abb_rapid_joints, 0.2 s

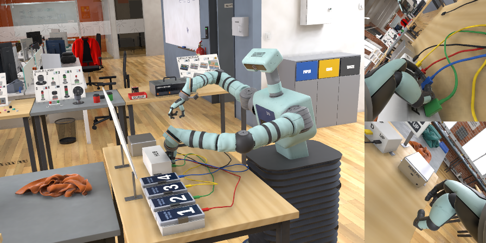R joints 87 104 -62 124 102 -74 71, 498 -332 131, 0 1 -100, 100 0 0, 14, tips 14 21 90, 14 58 91, 6 36 62. L joints 90 36 -59 57 136 -82 -33, 630 35 35, -1 -10 -100, -2 99 -10, 3, tips 15 -29 90, 15 -51 93, 5 -37 53. Torso joints 161. Base. Camera 1010 1603 696, -26 -92 -28, -96 28 -5
T_ROB_R: MoveAbsJ [87.1,103.6,-62.4,123.9,101.8,-74.2,70.6], vmax, fine, tool0;
T_ROB_R: g_MoveTo 14.0;
T_ROB_R: Set_thumb [14.0,20.5,90.2];
T_ROB_R: Set_index [14.1,57.9,91.4];
T_ROB_R: Set_middle [5.7,36.4,62.2];
T_ROB_L: MoveAbsJ [89.8,35.9,-58.8,56.6,136.3,-82.0,-32.7], vmax, fine, tool0;
T_ROB_L: g_MoveTo 2.9;
T_ROB_L: Set_thumb [15.0,-28.5,90.0];
T_ROB_L: Set_index [15.0,-50.7,92.8];
T_ROB_L: Set_middle [5.5,-37.4,52.7];
Set_torso [161.4];
Set_base [0.0,0.0,0.0];

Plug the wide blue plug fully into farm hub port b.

T_ROB_R: MoveAbsJ [87.2,103.4,-62.4,123.7,101.8,-74.4,70.7], vmax, fine, tool0;
T_ROB_R: g_MoveTo 13.8;
T_ROB_R: Set_thumb [14.0,20.3,90.2];
T_ROB_R: Set_index [13.9,57.9,91.3];
T_ROB_R: Set_middle [5.7,36.4,62.4];
T_ROB_L: MoveAbsJ [89.9,35.0,-58.5,54.2,136.7,-82.9,-34.0], vmax, fine, tool0;
T_ROB_L: g_MoveTo 0.0;
T_ROB_L: Set_thumb [15.7,-43.4,83.1];
T_ROB_L: Set_index [18.9,-32.6,80.6];
Set_base [0.1,-0.2,0.0];
